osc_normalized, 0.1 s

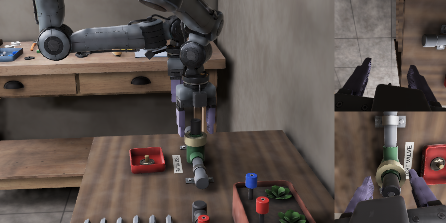R 434 31 99, 0 0 -100, -98 -18 0, 68. L 403 281 119, 0 0 -100, -20 -98 0, 70. Base. Camera 323 -1072 555, 3 94 -34, 100 -4 -2

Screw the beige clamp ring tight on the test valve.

[0.000, 0.001, -0.041, 0.000, 0.000, 0.000, -0.46, 0.000, 0.000, 0.000, 0.000, 0.000, 0.000, -0.49, 0.000, 0.000, 0.000]
